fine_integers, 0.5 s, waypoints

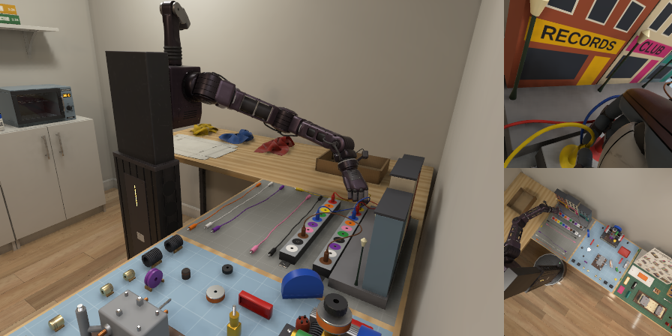R 196 -712 46, 13 -13 -98, -71 -70 0, 0, tips 15 29 89, 16 45 91, 6 37 53, -9 35 47, -18 35 43. Base. Camera -732 -964 490, 75 56 -35, 61 -79 3
19552,-71200,4601,28213,-11767,2578,0,1487,2918,8930,1582,4531,9107,576,3723,5303,-865,3506,4730,-1826,3491,4284,0,0,0

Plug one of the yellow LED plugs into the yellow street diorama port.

19670,-71343,5013,28306,-11790,2526,725,1458,2497,9048,1465,5442,9110,477,3669,6090,-853,3364,5465,-1711,3267,4916,-3,-4,-3
